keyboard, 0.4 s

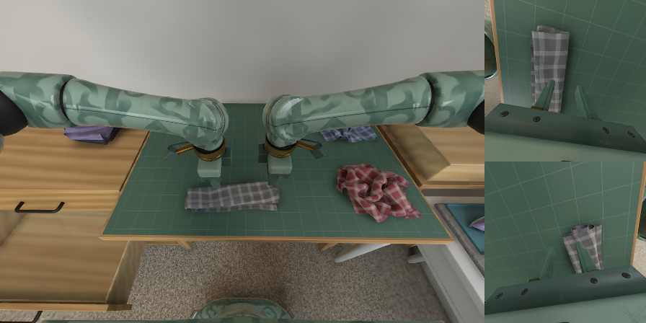R 82 417 286, -1 100 8, -1 8 -100, 40. L -70 420 278, 0 100 7, 1 -7 100, 40. Base. Head 0 52. Camera 1282, 0 78 62, 100 0 0

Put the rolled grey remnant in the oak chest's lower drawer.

R> a22 f13 s7 k2 L> a18 f12 s8 k3 x3
